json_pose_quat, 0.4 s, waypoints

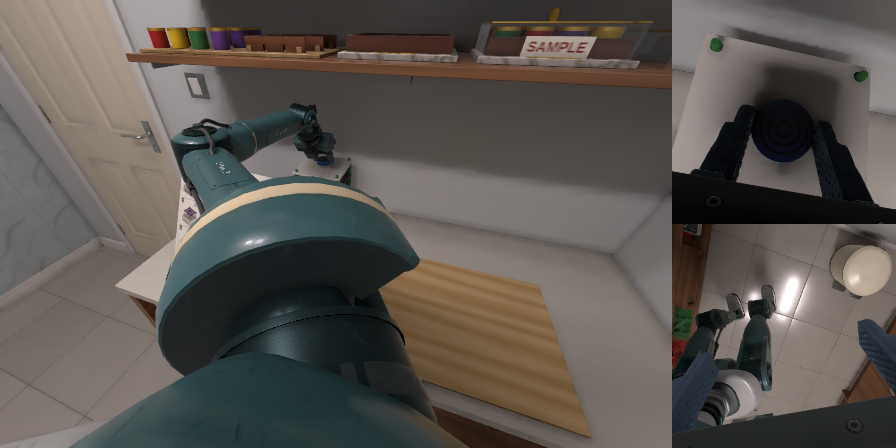R 284 -304 478, 0 0 -100, 0 -100 0, 110. L 185 867 241, 35 54 -77, 85 -53 1, 46. Base. Head 77 38. Camera 49 84 588, 18 77 -62, 97 -22 0
{"right": {"position": [0.284, -0.304, 0.478], "rotation": [0.000, -1.000, 0.001, 0.000], "gripper": 0.110}, "left": {"position": [0.185, 0.867, 0.241], "rotation": [0.162, -0.823, -0.455, -0.300], "gripper": 0.046}, "base": [0.000, 0.000, 0.000], "head": [1.346, 0.664]}

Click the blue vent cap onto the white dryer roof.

{"left": {"position": [0.186, 0.867, 0.239], "rotation": [0.162, -0.823, -0.454, -0.301], "gripper": 0.036}, "head": [1.344, 0.664]}
